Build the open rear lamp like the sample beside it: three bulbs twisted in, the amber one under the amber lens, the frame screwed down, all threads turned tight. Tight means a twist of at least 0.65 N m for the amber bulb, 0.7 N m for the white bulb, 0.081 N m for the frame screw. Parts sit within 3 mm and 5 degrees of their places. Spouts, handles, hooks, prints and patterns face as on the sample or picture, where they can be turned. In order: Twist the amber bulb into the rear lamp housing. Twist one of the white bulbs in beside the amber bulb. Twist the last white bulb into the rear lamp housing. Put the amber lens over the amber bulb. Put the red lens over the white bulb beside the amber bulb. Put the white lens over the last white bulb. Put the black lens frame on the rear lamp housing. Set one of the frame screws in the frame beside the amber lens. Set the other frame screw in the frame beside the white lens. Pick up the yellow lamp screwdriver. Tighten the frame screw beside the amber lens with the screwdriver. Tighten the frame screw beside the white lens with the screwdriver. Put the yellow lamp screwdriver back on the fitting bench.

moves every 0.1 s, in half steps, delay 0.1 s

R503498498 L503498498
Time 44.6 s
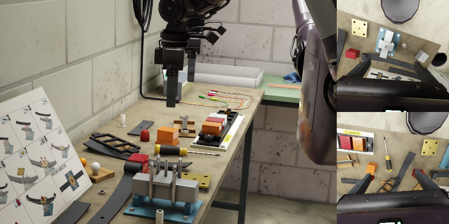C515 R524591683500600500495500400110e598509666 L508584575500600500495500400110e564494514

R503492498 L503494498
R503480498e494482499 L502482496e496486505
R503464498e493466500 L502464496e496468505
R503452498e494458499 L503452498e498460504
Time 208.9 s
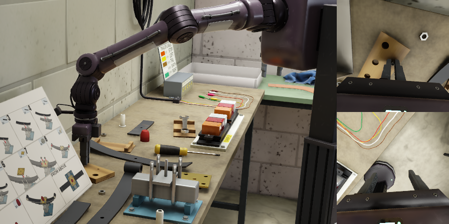C515 R622619858500600500585500552079e692538843 L447653649500600500516500599008e513547658

hold
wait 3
L505496502
L506496504
hold
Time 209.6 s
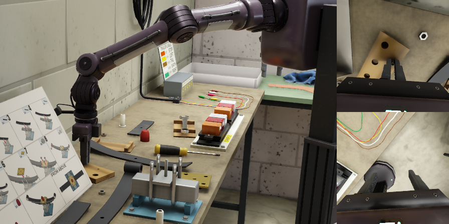C515 R622619858500600500585500552079e692538843 L447653649500600500516500599008e513547658

hold
hold
L503494501
L503486501
L504476499
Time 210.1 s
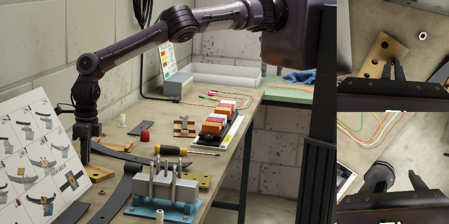C515 R622619858500600500585500552079e692538843 L447652650500600500516500599008e513546657

L506466498
L513452501500502500500
L520442503500504500500
L534432506500508500500
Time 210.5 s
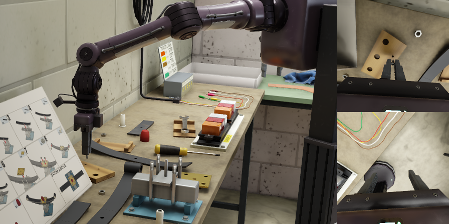C515 R622619858501600500585500552079e692538843 L448646650500600500517500599008e516544653

L546430515500512500500
L555440528500514500500e548498452
L560456546499516498500e542500463
L562476564499520498500e533492473
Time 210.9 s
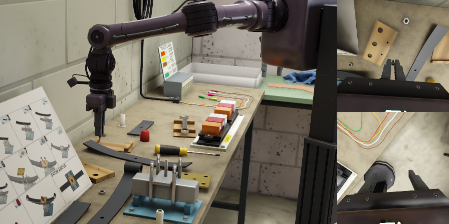C515 R623619858500600500585500552079e692538843 L458631654499600500526500596008e527541641

Re496500500 L563492579500522500500e522480483
L566498584502522499500e514482493
L566498586502522499500e509490495
L566498584502522499500
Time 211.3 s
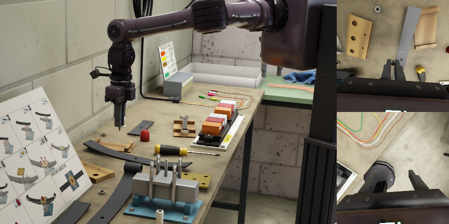C515 R622619858501600500585500552079e692538843 L472629672500600500542500591008e533538637

L566500584499522498500
L566500584499524498500
L564498585502524499500
L566498584502522499500
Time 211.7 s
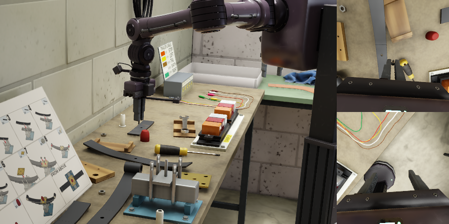C515 R622619858500600500585500552079e692538843 L486629691500600499558501582008e532537637

L565498583500522500500
L565498583500522500500
L564500585502522499500
L563500583502524499500
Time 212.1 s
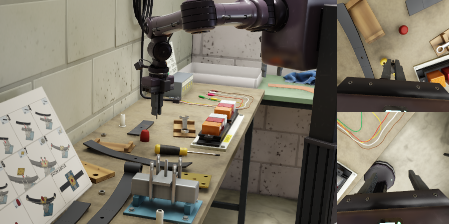C515 R622619858500600500585500552079e692538843 L500628709500600500571500571008e526539642

L563500583500524500500
L566498584500522500500
L566498584500522500500e442514584
L563498583502522499500e448508594
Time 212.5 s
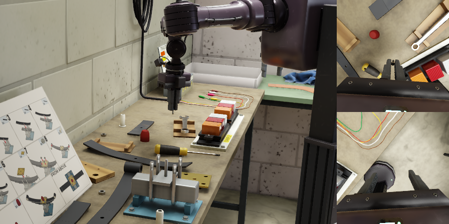C515 R622619858500600500585500552079e692538843 L514629728500600500582500557008e514543655

L563498583502522499500e452500605
L567500582499524498500e455486621
L563498583500524500500e465470628
Re496494501 L563498583500522500500e479458632
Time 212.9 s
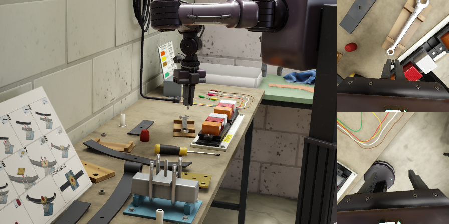C515 R622619858500600500585500552079e692538843 L528629747500600500591500541008e503542678

L565498583502522499500e495452636
L563498583502522499500e508460629
L563498583500522500500e519480625
L564500581500524500500e525496614
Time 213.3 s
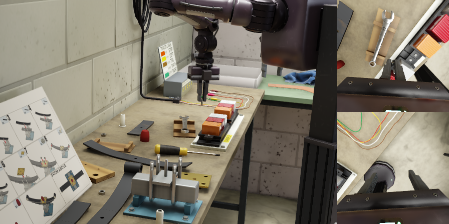C515 R623619859500600500585500552079e692538843 L542629766500600500597500525008e501533708

L564498581502524499500e535502606
L563498583502522499500e541490600
L562500581502522499500e553480598
L562498581502524499500e562486592
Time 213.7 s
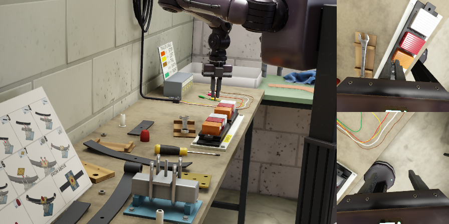C515 R623619858500600500585500552079e692537843 L556629785500600500600500508008e509531733

L564498581500524500500
L562498581500522500500
L560500580502522499500
L549508575502522499500
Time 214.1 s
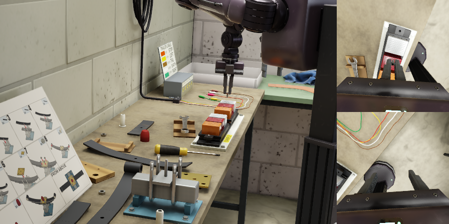C515 R623619859500600500585500552079e692538843 L570629804500600499600500490008e523530752

L536518568502520499500
L514530555502516499500
L495536538502512499500
L487532522502508499500
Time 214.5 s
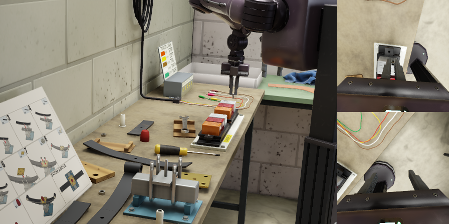C515 R623619859500600500585500552079e692538843 L576634819500600499597500476008e537533762

L486522509
L492510501
hold
hold
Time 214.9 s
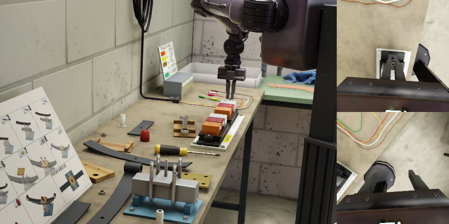C515 R623619858500600500585500552079e692538843 L574638821500600500597500474008e539536764

hold
hold
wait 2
L497500493
hold
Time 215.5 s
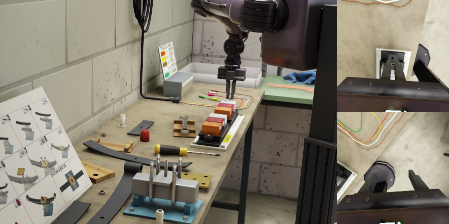C515 R623619859500600500585500552079e692538843 L574638821500600500597500474008e539536764

hold
hold
L501504497501502502500
L501510497503502503500
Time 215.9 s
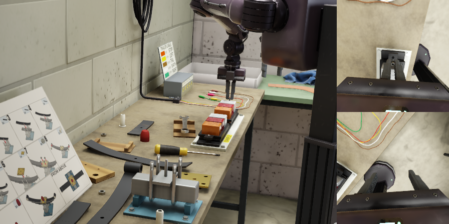C515 R623619858500600500585500552079e692538843 L574639821500600500597500474008e538536763

L501514497503500503500
L500514496503500503500
L499514496503500503500
L499512496
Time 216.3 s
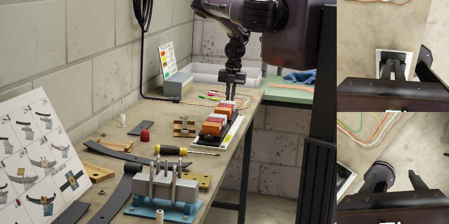C515 R623619858500600500585500552079e692538843 L574642821498600502596503473008e539538764

L501508497
L501504497
hold
hold
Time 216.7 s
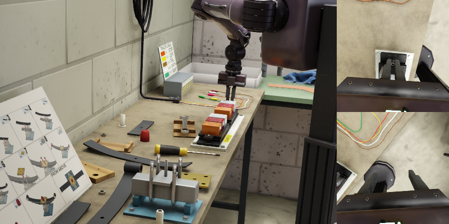C515 R623619859500600500585500552079e692538843 L574644821497600503596503473008e539539764

hold
L499500496
L499502498
L501506497
L501510497
L500510496
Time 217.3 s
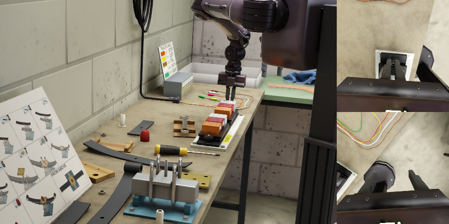C515 R623619858500600500585500552079e692538843 L574644821497600503596503473008e539540764

L500508496
hold
L499498498502500499504
L499498498
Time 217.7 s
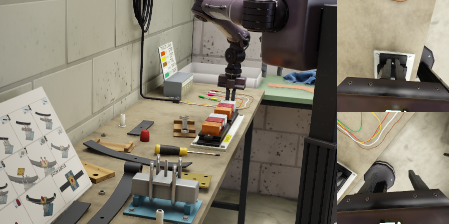C515 R623619858500600500585500552079e692538843 L574647820497600503596503473008e540541765

hold
hold
hold
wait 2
L499498498500500500512
